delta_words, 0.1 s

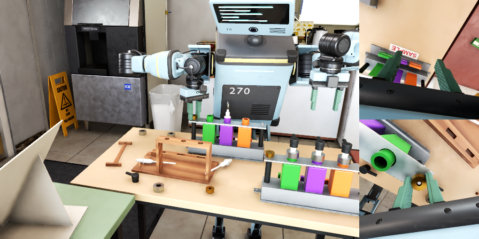R 59 425 1212, 0 100 0, -84 0 -55, 25. L 493 325 1027, 0 100 0, 99 0 -12, 62. Base. Camera 576, 0 34 94, 100 0 0

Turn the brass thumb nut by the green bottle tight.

R cw 11 close 3 L right 0 B500500500
